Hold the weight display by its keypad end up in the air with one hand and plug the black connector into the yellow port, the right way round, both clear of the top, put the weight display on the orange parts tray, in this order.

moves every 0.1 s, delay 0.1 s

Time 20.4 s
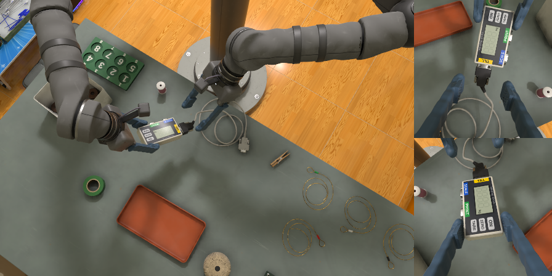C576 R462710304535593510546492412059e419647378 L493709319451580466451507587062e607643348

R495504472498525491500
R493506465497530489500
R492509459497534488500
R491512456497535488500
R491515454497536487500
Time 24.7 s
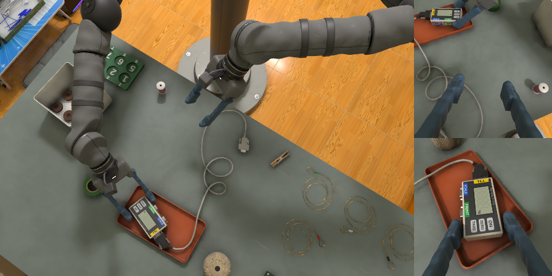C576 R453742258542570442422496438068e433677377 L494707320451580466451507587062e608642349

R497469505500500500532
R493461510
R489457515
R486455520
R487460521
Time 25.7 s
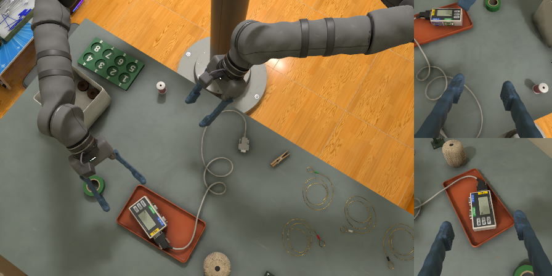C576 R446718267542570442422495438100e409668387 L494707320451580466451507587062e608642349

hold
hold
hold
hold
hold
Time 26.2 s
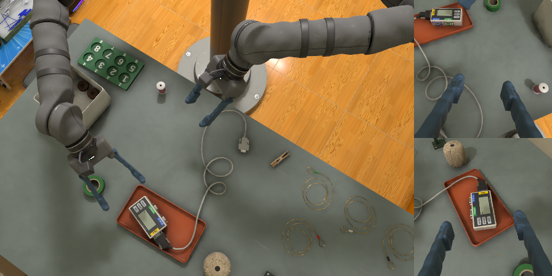C576 R446718267542570442422496438100e409668387 L494707320451580466451507587062e608642349

hold
hold
hold
hold
hold
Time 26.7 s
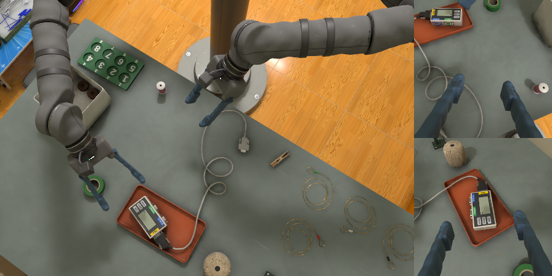C576 R446718267542570442422496438100e409668387 L494707320451580466451507587062e608642349

done
